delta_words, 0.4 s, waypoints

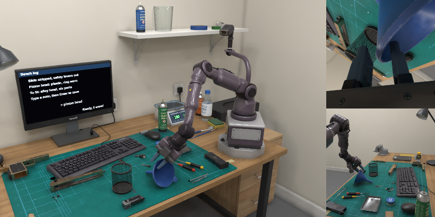R -20 596 1046, -62 78 7, 70 59 -41, 28. Camera 700, 0 33 94, 100 0 0

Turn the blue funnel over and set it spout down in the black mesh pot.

R left 1 down 2 cw 1 close 7
